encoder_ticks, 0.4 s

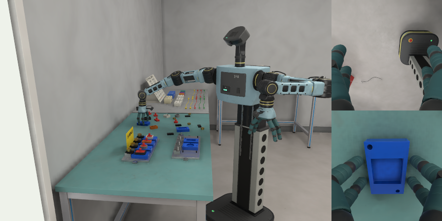R joints 70 77 -97 52 104 -66 -62, 388 -650 24, -1 0 -100, 82 57 0, 66, tips 19 -41 131, 19 41 131, -19 41 131, -19 -41 131. L joints 103 92 -98 119 -88 94 -63, 373 398 199, 0 0 -100, 0 -100 0, 112, tips 19 66 131, 19 -66 131, -19 -66 131, -19 66 131. Torso joints 769. Base. Camera 1418 1036 621, -58 -78 -25, -80 60 -3
2839,2925,943,2641,3229,1293,1338,66,19,-41,131,19,41,131,-19,41,131,-19,-41,131,3220,3098,928,3403,1044,3120,1331,112,19,66,131,19,-66,131,-19,-66,131,-19,66,131,769,0,0,2048

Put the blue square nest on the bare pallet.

2838,2924,943,2641,3229,1296,1338,52,19,-32,130,19,29,130,-19,29,130,-19,-28,130,3220,3097,928,3403,1044,3120,1331,112,19,66,131,19,-66,131,-19,-66,131,-19,66,131,769,0,0,2048
